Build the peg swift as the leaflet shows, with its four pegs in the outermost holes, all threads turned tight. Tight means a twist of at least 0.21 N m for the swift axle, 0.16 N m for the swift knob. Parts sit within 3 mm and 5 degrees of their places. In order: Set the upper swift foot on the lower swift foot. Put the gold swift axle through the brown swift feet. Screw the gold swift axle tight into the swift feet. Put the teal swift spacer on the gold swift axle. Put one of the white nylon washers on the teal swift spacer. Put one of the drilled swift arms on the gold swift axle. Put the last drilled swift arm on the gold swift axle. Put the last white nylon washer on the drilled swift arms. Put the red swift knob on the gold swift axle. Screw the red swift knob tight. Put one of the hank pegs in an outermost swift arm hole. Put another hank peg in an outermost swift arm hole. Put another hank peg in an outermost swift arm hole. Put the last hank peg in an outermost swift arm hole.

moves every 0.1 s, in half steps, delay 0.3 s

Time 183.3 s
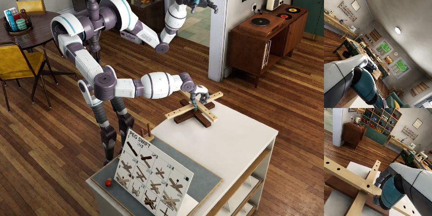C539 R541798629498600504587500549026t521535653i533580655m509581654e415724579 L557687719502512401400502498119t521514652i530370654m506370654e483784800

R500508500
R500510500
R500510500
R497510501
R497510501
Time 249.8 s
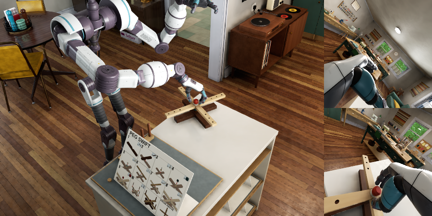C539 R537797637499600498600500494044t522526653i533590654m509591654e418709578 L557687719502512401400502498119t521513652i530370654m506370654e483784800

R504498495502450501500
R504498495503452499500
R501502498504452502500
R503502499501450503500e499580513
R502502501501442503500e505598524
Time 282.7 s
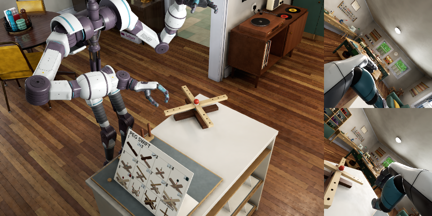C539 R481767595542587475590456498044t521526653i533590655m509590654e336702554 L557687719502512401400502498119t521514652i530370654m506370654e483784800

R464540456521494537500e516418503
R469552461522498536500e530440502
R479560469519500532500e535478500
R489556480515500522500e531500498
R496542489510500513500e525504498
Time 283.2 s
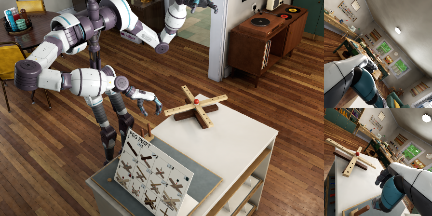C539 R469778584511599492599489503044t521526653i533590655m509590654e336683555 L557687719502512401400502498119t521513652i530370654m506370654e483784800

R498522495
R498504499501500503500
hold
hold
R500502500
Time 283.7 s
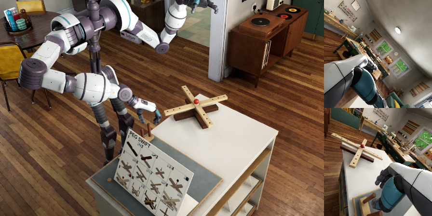C539 R467787582500600500600500502044t521526653i533590655m509590654e340683554 L557687719502512401400502498119t521514652i530370654m506370654e483784800

hold
hold
R500502500
hold
hold
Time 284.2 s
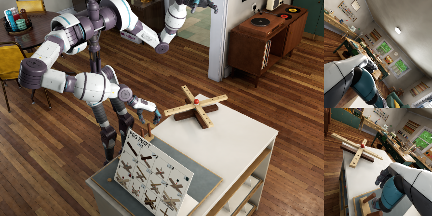C539 R467787582500600500600500502044t521526653i533590655m509590654e341683554 L557687719502512401400502498119t521513652i530370654m506370654e483784800

hold
R490512502t500503500i500496500m500497500
R484526506t500504500i500495500m500495500
R487540505i500495500
R495544502t500503500i500495500m500495500
R498548499t500503500i500495500m500495500
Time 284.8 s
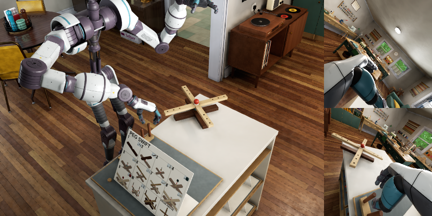C539 R465789582500600500600500502041t521527653i533589655m509589654e340685554 L557687719502512401400502498119t521513652i530370654m506370654e483784800

R500542500i500495500m500495500e511522500
R500526500t500503500i500495500m500495500e506510501
Rt500503500i500495500m500495500
Rt500503500i500495500m500495500
Rt500504500i500495500m500495500
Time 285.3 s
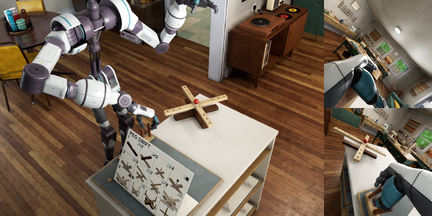C539 R464800583500600500600500502029t521532653i533581655m509581654e341691554 L557687719502512401400502498119t521514652i530370654m506370654e483783800

Rt500504500i500495500m500495500
Rt500504500i500495500m500495500
Rt500504500i500494500m500495500
Rt500504500i500494500m500495500
Rt500504500i500494500m500495500
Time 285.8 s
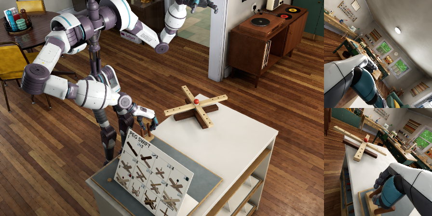C539 R464800583500600500600500502016t522537653i533573655m509574655e341691554 L557687719502512401400502498119t521513652i530370654m506370654e483783800

Rt499500500i500497500m500499500
Rt500504499i500498499m499498499
R500498500t500508498i499497498m499497498
R500486500t501512497i499496498m499495498
R500468500t501510497m500496497
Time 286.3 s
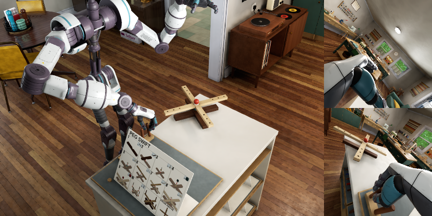C539 R464800583500600500600500502009t521539653i534567655m509569655e341691554 L557687719502512401400502498119t521513652i530370654m506370654e483783800

R500450500t501510497i499495498m500494497
R499438502498500499500
R503418499495500496500e474460504
R502400496493500491500e465456506
R505384493490498487500e455458509
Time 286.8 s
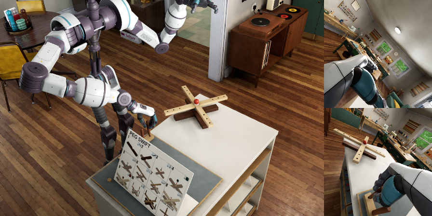C539 R464792583500600500600500502005t522542653i534566654m509569654e338686554 L557687719502512401400502498119t521514652i530370654m506370654e483783800

R507380490487496484500e454466511
R512376488484496482500e454466511
R515380485483496479500e458474510
R524380484480494476500e467480510
R531384483476492474500e477484508
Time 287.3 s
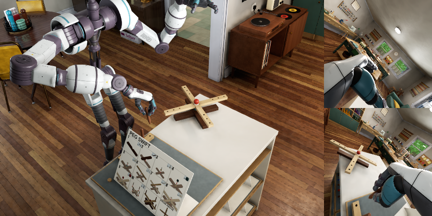C539 R466763580512599491599488505005t522542653i534566654m509569654e327676557 L557687719502512401400502498119t521513652i530370654m506370654e483784800

R541390485474492474500e492488503
R553396484477492473500e506490501
R572408485478490475500e532486496
R589420490483488479500e557480494
R607454498491488490500e590476493
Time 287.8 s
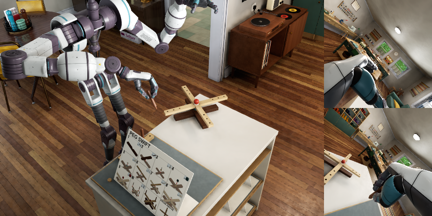C539 R474735576532591474595470514005t522542653i534566654m509569654e322672558 L557687719502512401400502498119t521514652i530370654m506370654e483784800

R619478506497488497500e612466498
R625506513504490506500
R620530519511490516500
R608544523514492519500
R597552522514494519500
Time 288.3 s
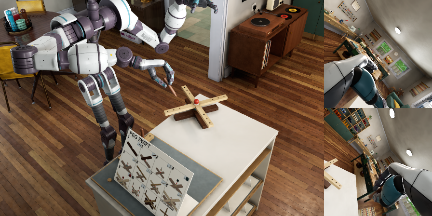C539 R499717574547582468588460527005t522542653i534566654m509569654e341665558 L557687719502512401400502498119t521514652i530370654m506370654e483783800

R586562522514496519500
R583570520513496521500
R580582521512498523500
R581594524514498523500e611574522
R576600526514500523500
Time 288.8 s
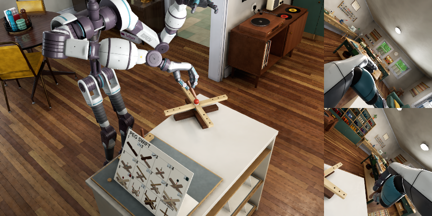C539 R529731581532593483592473529005t522542653i534566654m509569654e382657566 L557687720502512401400502498119t521513652i530370654m506370654e483783800

R569604527512500523500
R557606525510500522500e594582540
R547606518507502520500e582574542
R530588511504502515500e559560534
R515574506502500510500e538550523
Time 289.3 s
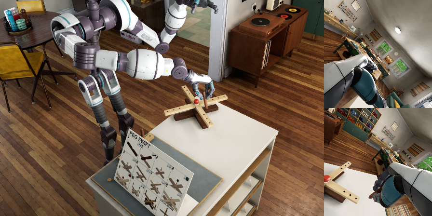C539 R548757588511599496595491529005t522542653i534566654m509569654e411679573 L557687719502512401400502498119t521513652i530370654m506370654e483783800

R508544501500500504500e520528515
R502532501e511520509
R497522501e504512502
hold
hold
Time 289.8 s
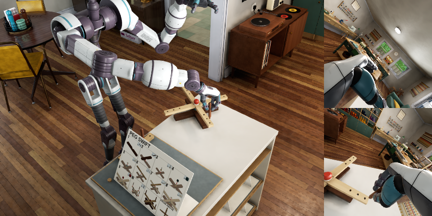C539 R554775591500600500596500529005t522542653i534566654m509569654e420690579 L557687719502512401400502498119t521513652i530370654m506370654e483783800

R500502500
R500504500
R499514506
R500524511
R500528511
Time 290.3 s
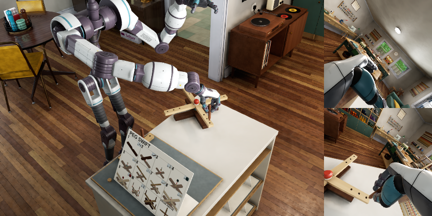C539 R553778591500600499596501528005t522542653i534566654m509569654e421692580 L557687719502512401400502498119t521514652i530370654m506370654e483783800

R501522507
R501514503
hold
hold
hold
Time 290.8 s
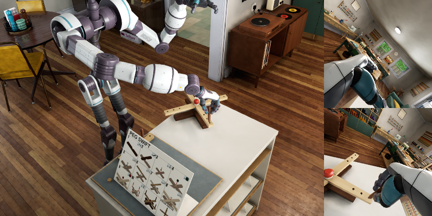C539 R553783593499600499596501528005t522542653i534566654m509569654e422695580 L557687719502512401400502498119t521513652i530370654m506370654e483783800

hold
hold
R503504499
R505506498
R504508500
R504508500
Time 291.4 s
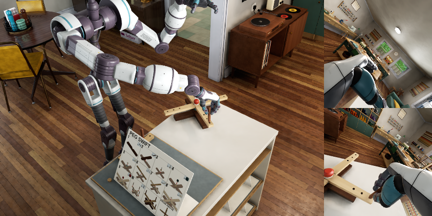C539 R553784593500600499596501528005t522542653i534566654m509569654e422695580 L557687719502512401400502498119t521514652i530370654m506370654e483783800

R503510499502500501500
R500512500501500503500
R496514498
R494514498499500502500e502498501
R494510498
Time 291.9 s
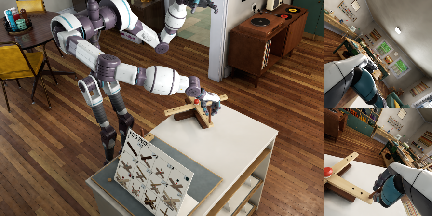C539 R554786592499600500596501528005t522542653i534566654m509569654e423698581 L557687719502512401400502498119t521514652i530370654m506370654e483784800

R498502499
hold
hold
Rt501508498i499496499m499495498
R500500500500502500500t500503500i500499500m500498500
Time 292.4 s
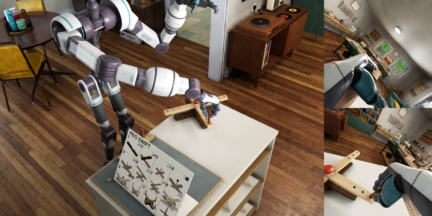C539 R553789592498600500596502528005t522542653i534566654m509569654e423698581 L557687719502512401400502498119t521514652i530370654m506370654e483783800

Rt500499500i500501500m500501500
R500500500500500500500
Rt500499499m500501499
R500498500t500499500i500501500m500501500
R500484500t500497500i500503500m500503500
R500466500t500493500i501511500m500510500
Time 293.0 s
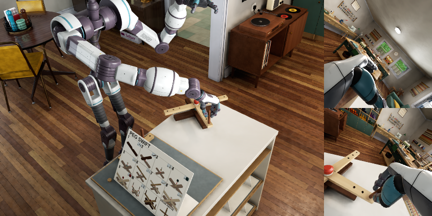C539 R553789592498600500596502528008t522540653i534568655m509570655e423697581 L557687719502512401400502498119t521514652i530370654m506370654e483784800

R500452500t500490500i500515500m500513500
R498442499t500489500i500515500m500513500
R487424490497500492500t500489500i499513500m500511500e470446478
R474404476495500482500m500507500e440426461
R452394455491500476500t500497500e413418449
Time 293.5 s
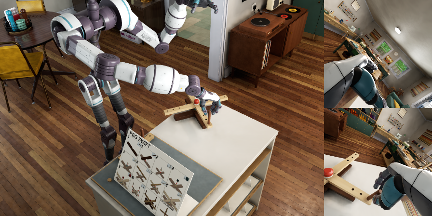C539 R553781592498600500596502528028t521532653i534580654m509581654e422692580 L557687719502512401400502498119t521514652i530370654m506370654e483784800

R434400445490502474500m500502500
R422408438488504473500t500502500
R417416436485504474500e381420462
R415428439484504476500e383432469
R415438446486506477500e381466468
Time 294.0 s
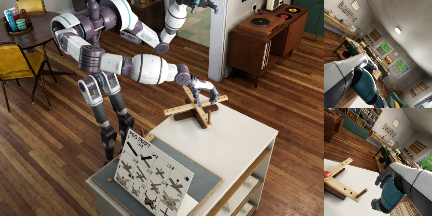C539 R543756582517598491595486527045t521524653i534590654m509590654e398672568 L557687719502512401400502498119t521514652i530370654m506370654e483784800

R416456453488506482500
R417462455487504484500
R405470457487506484500
R390480457487508486500
R379490463490510489500
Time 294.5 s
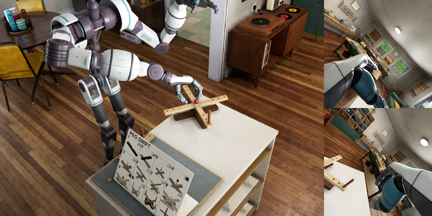C539 R523739568535591478592470525044t521526653i533590654m509590654e372663561 L557687720502512401400502498119t521513652i530370654m506370654e483784800

R372506473492510494500e365546496
R374532489496510500500e376542505
R383550504500510504500e389542511
R396570518510510511500e414532513
R408588526518508519500
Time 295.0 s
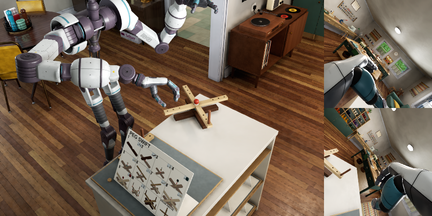C539 R490735556543583464590462521044t521526653i533590654m509590654e329679556 L557687719502512401400502498119t521513652i530370654m506370654e483784800

R425596533526506526500
R438604538531506533500
R450612540534506537500e524490495
R462614538532506536500e539492491
R475602528529504530500e546498489
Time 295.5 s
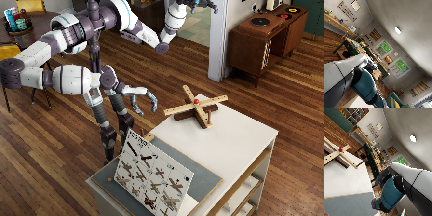C539 R466753562531591471595471511044t521526653i533590654m509590654e314684559 L557687719502512401400502498119t521514652i530370654m506370654e483784800

R485588520523502523500e542516490
R493564510515502515500e527528492
R498544506507500509500e518524495
R499520502503500503500
hold
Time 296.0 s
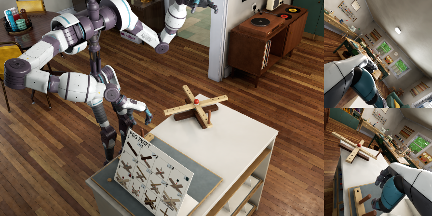C539 R455783572503600498600498503044t521526653i533590654m509590654e323687556 L557687719502512401400502498119t521514652i530370654m506370654e483784800

R500498500500500500500
hold
R501504498i500499500m500498500
R502518496t500504500i500495500m500495500
R502534496
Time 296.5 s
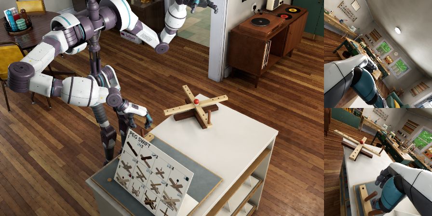C539 R455786573500600500600500502044t521526653i533590654m509590654e325688556 L557687719502512401400502498119t521514652i530370654m506370654e483783800

R501544498i500495500m500495500
R500546500t500503500i500495500m500495500
R500542500m500495500
R500538500t500503500i500495500m500495500
R500522500t500503500i500495500m500495500
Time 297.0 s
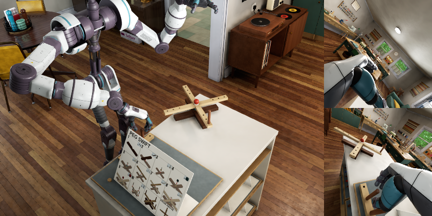C539 R455793572500600500600500502036t522529653i533585654m509585654e326691555 L557687719502512401400502498119t521514652i530370654m506370654e483784800

R498508499t500503500i500495500m500495500
Rt500503500i500495500m500495500
Rt500504500i500495500m500495500
Ri500495500m500495500
Rt499504500i500495500m500495500
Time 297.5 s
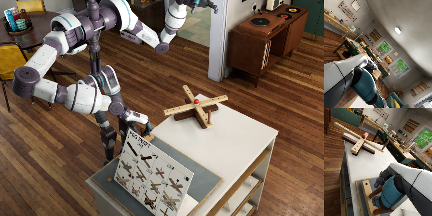C539 R455800572500600500600500502023t522533653i533577655m509577654e328695555 L557687719502512401400502498119t521514652i530370654m506370654e483783800

Rt499504500i500495500m500495500
Rt500504500i500495500m500495500
Rt500504500i500495500m500495500
Rt500501500i500499500m500499500
Rt500504499i499498499m500499499
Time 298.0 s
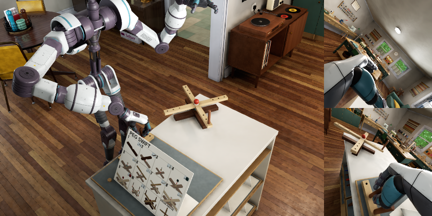C539 R455800572500600500600500502012t521538653i534570655m509570655e328695555 L557687719502512401400502498119t521514652i530370654m506370654e483784800

R500498500t501509498i499497498m499497498
R500484500t501510497i499495498m499496497e500486500
R502464501
R506442502495500496500t501510497i499494498m500495498
R510428507491500490500t501509498
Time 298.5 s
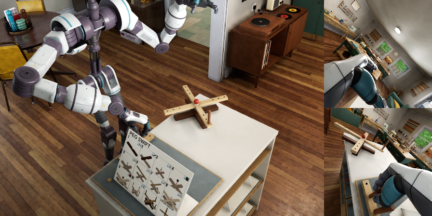C539 R455800572500600500600500502007t521541653i534568655m509568654e328694555 L557687719502512401400502498119t521514652i530370654m506370654e483784800

R524416515481498479500i498493498
R539412521472496468500
R552412527470494463500e483522504
R561412531469494461500e496530500
R571412537472494459500e514536497
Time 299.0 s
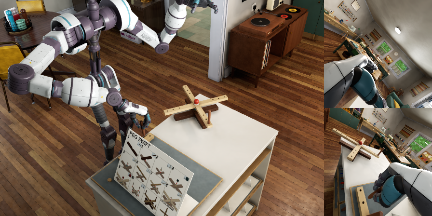C539 R459782574511599489599489504005t522542653i534568655m509566654e321692556 L557687719502512401400502498119t521514652i530370654m506370654e483784800

R579416543476492459500e530544496
R588416544481492463500e549538493
R593424547487492470500e568528490
R599428549496492479500e587508490
R602432551501492487500e599490493
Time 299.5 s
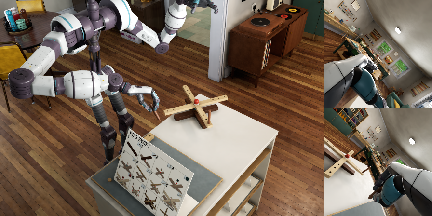C539 R479757582545583468589458516005t522542653i534567655m509566654e327700555 L557687719502512401400502498119t521514652i530370654m506370654e483783800

R605436554503490493500e606484496
R607444559505490493500e610484502
R606454563505492493500e614486508
R607458566504492495500e616484515
R610472569507490503500t500509497m500497499e621474522
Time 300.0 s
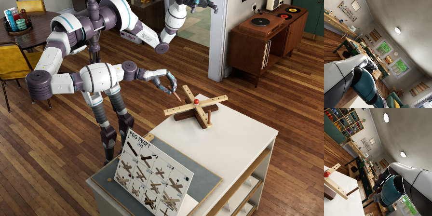C539 R506739595558576471581446523005t522542653i534567655m509566654e354698554 L557687719502512401400502498119t521513652i530370654m506370654e483784800

R611478570509490508500e626458530
R613486572512492514500e629444540
R612496574512492518500e632436553
R609508575509494524500e632428568
R607518575510494526500e632424583
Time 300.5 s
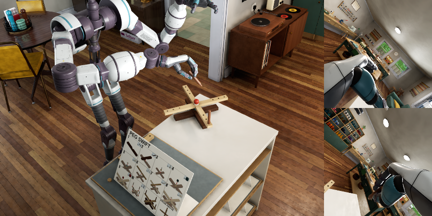C539 R536731614558579481581447525005t521542653i534567655m509566654e387688561 L557687719502512401400502498119t521513652i530370654m506370654e483783800

R600528571510494528500
R590542565507494529500
R581550559507496529500
R577560555506498527500
R569576552506498527500
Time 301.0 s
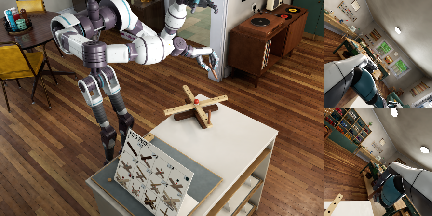C539 R563736634538592493590465526005t521542653i534567655m509566654e421670583 L557687719502512401400502498119t521513652i530370654m506370654e483783800

R562590548503498528500
R552600540502498525500e570624574
R540606533501498522500e555646569
R523600518501500518500e536626557
R511576509500502511500e521584542
